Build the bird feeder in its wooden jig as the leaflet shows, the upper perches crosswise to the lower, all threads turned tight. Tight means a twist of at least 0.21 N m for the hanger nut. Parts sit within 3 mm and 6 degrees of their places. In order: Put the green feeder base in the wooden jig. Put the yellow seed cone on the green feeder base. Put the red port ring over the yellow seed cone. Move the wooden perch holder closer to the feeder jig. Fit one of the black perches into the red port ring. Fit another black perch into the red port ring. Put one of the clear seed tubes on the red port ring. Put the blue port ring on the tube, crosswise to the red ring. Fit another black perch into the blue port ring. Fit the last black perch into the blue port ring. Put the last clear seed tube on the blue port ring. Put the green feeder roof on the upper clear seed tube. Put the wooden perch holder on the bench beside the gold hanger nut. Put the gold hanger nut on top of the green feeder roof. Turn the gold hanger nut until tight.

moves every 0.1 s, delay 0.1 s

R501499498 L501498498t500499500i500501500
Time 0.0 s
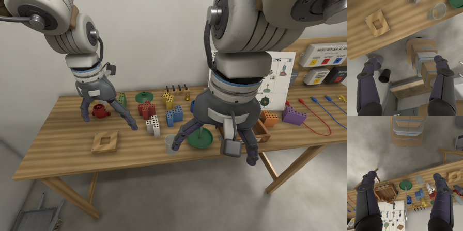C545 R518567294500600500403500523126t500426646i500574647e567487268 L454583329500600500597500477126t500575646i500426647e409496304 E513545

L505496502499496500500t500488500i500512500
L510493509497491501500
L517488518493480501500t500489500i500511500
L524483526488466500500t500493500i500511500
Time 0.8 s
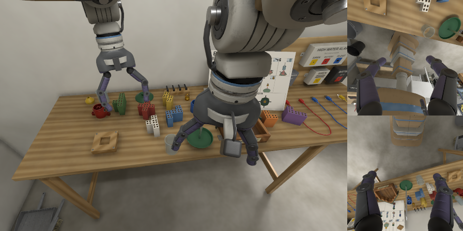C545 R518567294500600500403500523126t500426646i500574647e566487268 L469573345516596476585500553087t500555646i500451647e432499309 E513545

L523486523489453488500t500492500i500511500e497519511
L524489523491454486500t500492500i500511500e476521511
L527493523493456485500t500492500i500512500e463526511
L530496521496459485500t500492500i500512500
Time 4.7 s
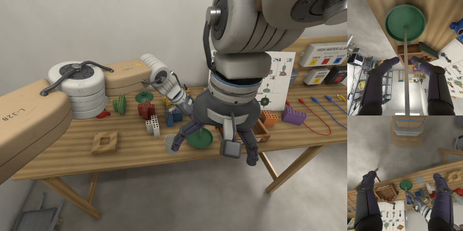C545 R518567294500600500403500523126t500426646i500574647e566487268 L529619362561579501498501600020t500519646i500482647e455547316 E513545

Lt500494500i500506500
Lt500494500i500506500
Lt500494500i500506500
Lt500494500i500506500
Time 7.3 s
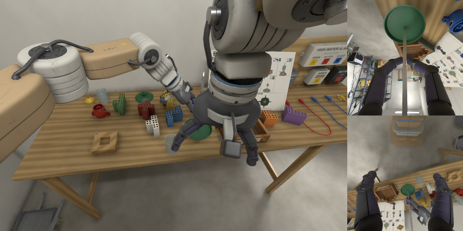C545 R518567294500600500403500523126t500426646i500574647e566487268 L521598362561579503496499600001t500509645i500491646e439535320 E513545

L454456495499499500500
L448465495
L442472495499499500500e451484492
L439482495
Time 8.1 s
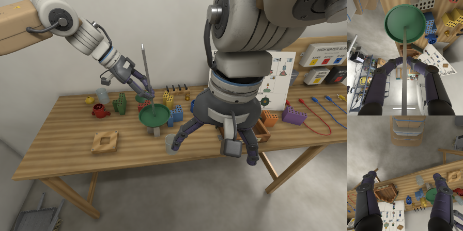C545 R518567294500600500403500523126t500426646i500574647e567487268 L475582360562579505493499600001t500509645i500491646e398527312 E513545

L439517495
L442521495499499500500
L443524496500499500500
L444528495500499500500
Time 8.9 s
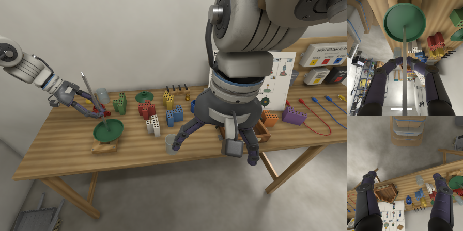C545 R519567294500600500403500523126t500426646i500574647e568487268 L429604359561579507489500599001t500509645i500491646e379536299 E513545

L481514497
L491506497
L498500498
hold
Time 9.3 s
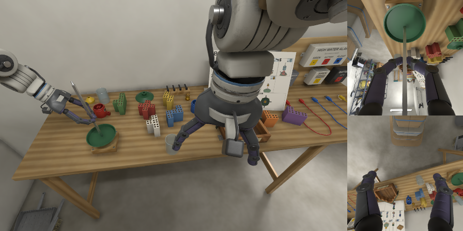C545 R519567294500600500403500523126t500426646i500574647e568487268 L423609359561579507489500599001t500509645i500491646e379538298 E513545

hold
hold
hold
hold
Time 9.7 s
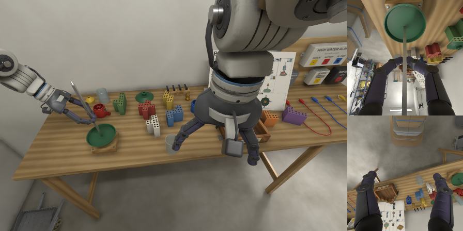C545 R519567294500600500403500523126t500426646i500574647e568487268 L423609359561579507489500599001t500509645i500491646e379538299 E513545

hold
hold
L503498499
hold
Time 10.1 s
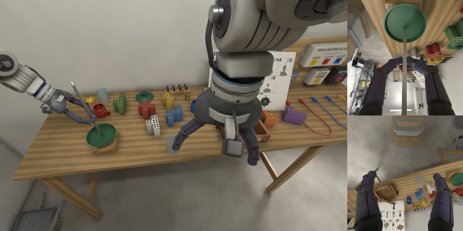C545 R519567294500600500403500523126t500426646i500574647e568487268 L423609359561579507489500599001t500509645i500491646e379538299 E513545

hold
hold
L501499498
L502500499
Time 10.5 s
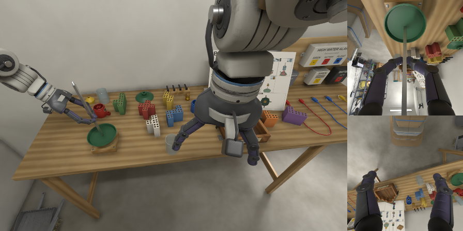C545 R519567294500600500403500523126t500426646i500574647e568487268 L424609359561579507489500599001t500509645i500491646e379538299 E513545

L502502499499500500500
L502503499
L502503499499500501500
L502503500499500501500
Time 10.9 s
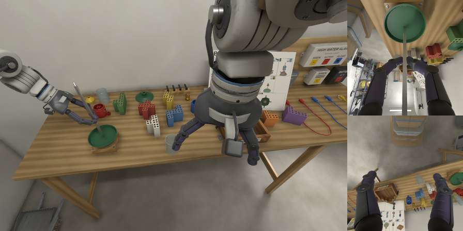C545 R519567294500600500403500523126t500426646i500574647e568487268 L424611359561579506489501599001t500509645i500491646e380538300 E513545

L503504500499500501500
L502505499499500500500
L501506498
L501507498
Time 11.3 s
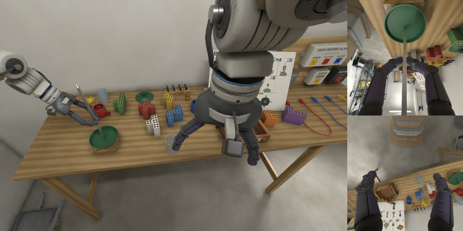C545 R519567294500600500403500523126t500426646i500574647e568487268 L424613360561579505489503599001t500509645i500491646e382539302 E513545

L501506498
L501504498500500501500
hold
L501499498
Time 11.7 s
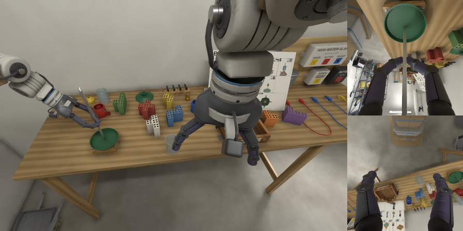C545 R519567294500600500403500523126t500426646i500574647e568487268 L425616360560580505489503599001t500509645i500491646e382540302 E513545

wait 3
R508498500501499500500 Lt500483492i500526486
R517497502502497500500 Lt500494498i500510496
R532496506503494500500 Lt500501500i500499500
R544495509504491499500 Lt500503500i500497500
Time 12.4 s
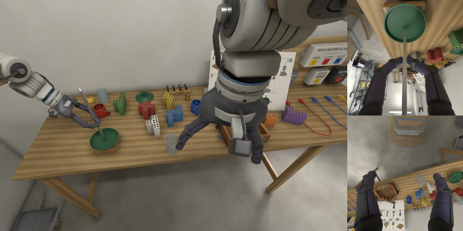C545 R523566295500600501402500520126t500426646i500574647e574486267 L425616360560580505489503599003t500510646i500490647e383540302 E513545

R554493511506488499500 Lt500505500i500496500
R559493512508485499500 L501498498t500512499i500489499
R559493511509483500500e547498478 L496491498t500510500
R560493512510481500500e547501474 L489483497t500504500i500495500
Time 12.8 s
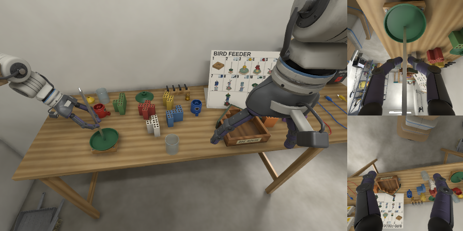C545 R545564300499599510400499502126t500426646i500574647e593485259 L424616359560580504489503599019t500518646i500483646e382540302 E513545

R560492512510481500500 L484474497t500511500i500488500
R559493512510481501500 L483467496t500520500i500480500
R559493512509482501500 L489457497t500519500i500481500e503476500
R559493512508483501500 L496452498e504472501
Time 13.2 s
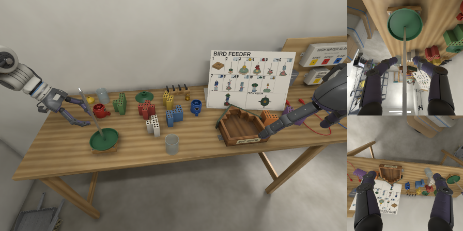C545 R569562306493597523403499475126t500426646i500574647e613490247 L417605359560580505489502599050t500535646i500467647e381533301 E513545

R558493512507486501500 L502457499e506475502
R552494511506489502500 L504470498e506482502
R538495508504492501500 L503484498
R524496505502495500500
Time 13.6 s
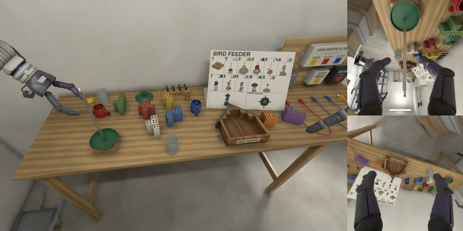C545 R591559311485594530410499457126t500426646i500574647e622496239 L417590359560580505489502599065t500541646i500459646e381525300 E513545

R510498501501498499500
hold
hold
hold
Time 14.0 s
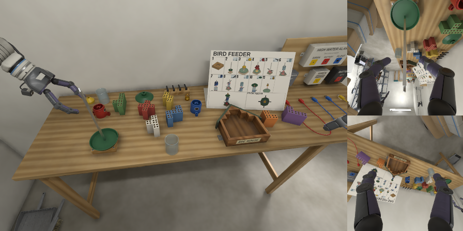C545 R595559312484594531411500454126t500426646i500574647e623496238 L417590359560580505489503599065t500541646i500459646e381525300 E513545

R501499499
hold
B502501502
B508506506
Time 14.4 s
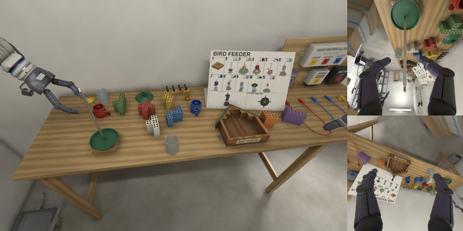C545 R595559312484594531411500455126t500426646i500574647e623496238 L417590359560580505489503599065t500541646i500459646e381525300 E513545

B517512513
B527519520
B533523525
B538527529
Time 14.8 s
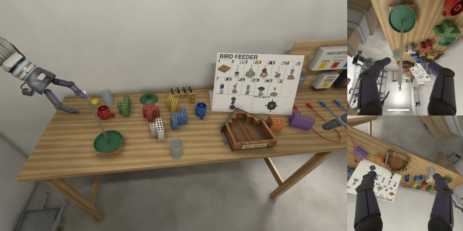C545 R595559313484594531411500455126t500426646i500574647e621496244 L417590360560580505489502599065t500541646i500459646e380525303 E513545

B539528531
B539528530
B537527528
B532523525
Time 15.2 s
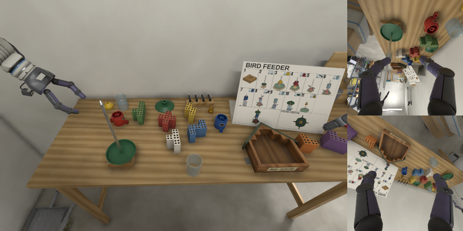C545 R595559312485594531411500455126t500426646i500574647e622496241 L417590359560580505489503599065t500541646i500459646e379525301 E513545

B524517520
B516511513
B508505505
B506504504
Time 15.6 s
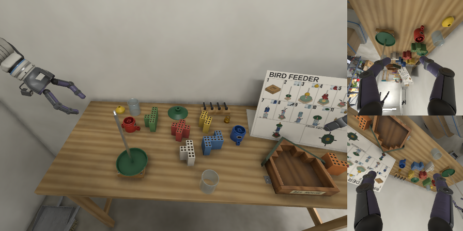C545 R595559311485594530411500455126t500426646i500574647e624496236 L417590358560580504489503599065t500541646i500459646e381525298 E513545

B512506508
B521510514
L499502504 B529514520
B536518524
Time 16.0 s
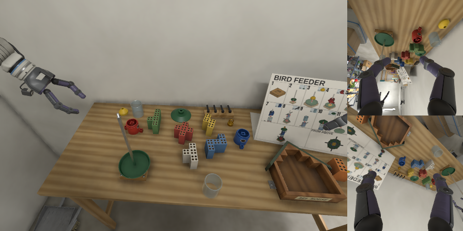C545 R595559313484594531411500455126t500426646i500574647e622497243 L417589360560580505489502599065t500541646i500459646e380525303 E513545

B540520527
B541520528
B540520528
R500498496 B538519526
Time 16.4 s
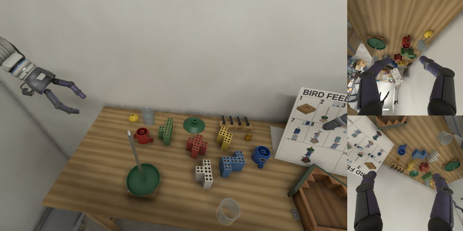C545 R595559312485594530411500455126t500426646i500574647e622496241 L417590359560580505489503599065t500541646i500459646e380525301 E513545

B534517523
B528513519
B520510514
B512506508
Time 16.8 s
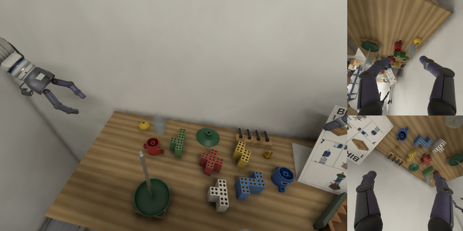C545 R595559312485594530411500455126t500426646i500574647e623496238 L417590359560580504489503599065t500541646i500459646e381525299 E513545

hold
hold
hold
hold
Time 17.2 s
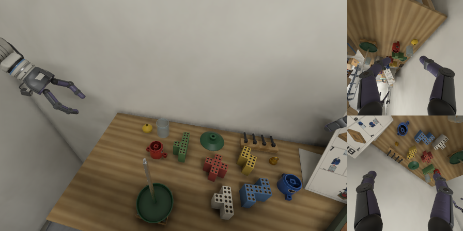C545 R595559312484594531411500455126t500426646i500574647e623496238 L417589359560580505489502599065t500541646i500459646e381525300 E513545

hold
hold
hold
hold
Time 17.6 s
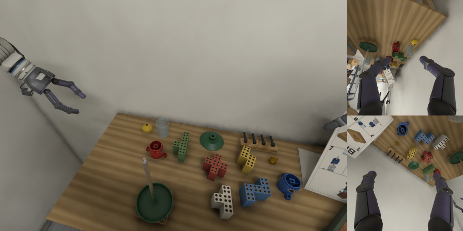C545 R595559312484594531411500455126t500426646i500574647e623496238 L417590359560580505489503599065t500541646i500459646e381525300 E513545

hold
hold
L504505500
L509512501
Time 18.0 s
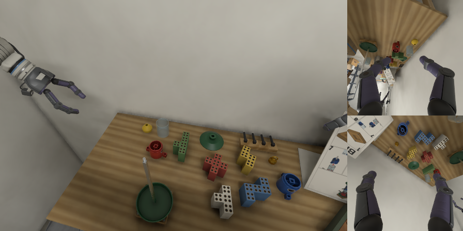C545 R595559312484594531411500455126t500426646i500574647e623496238 L417590359560580505489503599065t500541646i500459646e381526300 E513545

L517518504500499501500
L524522507500496502500
L535527511500492503500
L542530514500489504500
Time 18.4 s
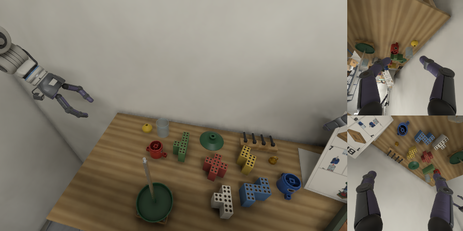C545 R595559312485594531411500455126t500426646i500574647e623496238 L425599362558581506485503599065t500541646i500459646e382531302 E513545

L546532516500486505500
L547534516501484506500
L546536516500484506500
L544537516500484506500
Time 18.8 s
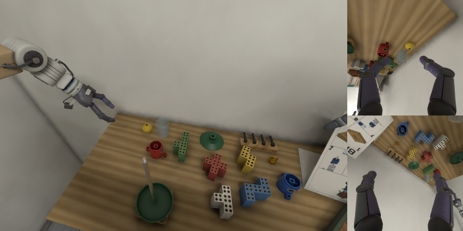C545 R595559312485594531411500455126t500426646i500574647e623496238 L443613369549585516467502594065t500541646i500459646e390539308 E513545

L541539516500486505500
L535536514500488504500
L524527510500492503500
L514517506500495502500
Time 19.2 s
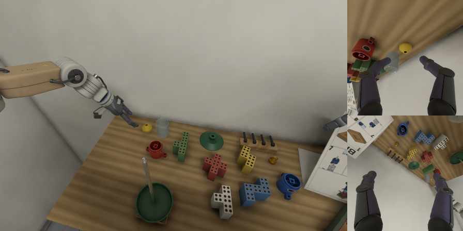C545 R595559312485594531411500455126t500426646i500574647e623496238 L458629375540589522450501587065t500541646i500459646e404547315 E513545

L506508502
hold
L500499499501500500500
hold
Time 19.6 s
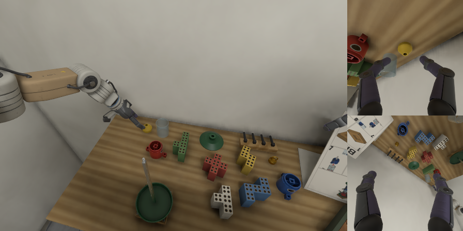C545 R595559312484594531411500455126t500426646i500574647e623496238 L461632376539589523448500585065t500541646i500459646e407549316 E513545

hold
hold
L499498498
hold
hold
